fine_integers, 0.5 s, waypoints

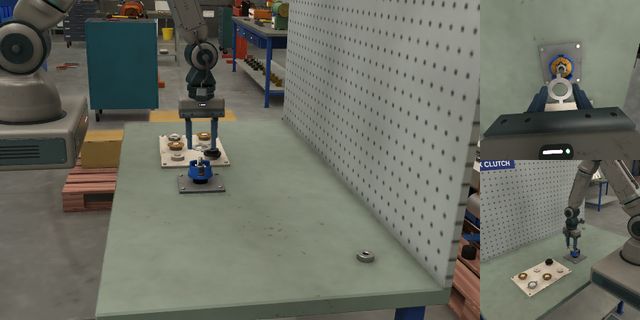R 461 27 100, 1 0 -100, -100 2 -1, 49. Base. Camera 316 -1242 498, 18 93 -33, 98 -18 2
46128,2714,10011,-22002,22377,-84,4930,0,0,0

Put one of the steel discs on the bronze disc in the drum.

45439,-445,7711,-22029,22360,-88,3951,-8,0,-6
